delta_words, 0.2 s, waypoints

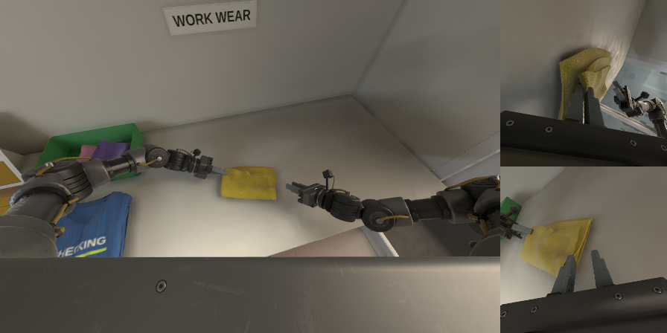R 170 607 315, -59 52 62, 81 38 45, 26. L -112 628 388, 88 48 1, 48 -88 -2, 5. Base. Head 0 56. Camera 668, 0 83 56, 100 0 0

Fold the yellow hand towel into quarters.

R right 0 L left 1 down 2 away 7 tipnear 1 close 5 B500500500
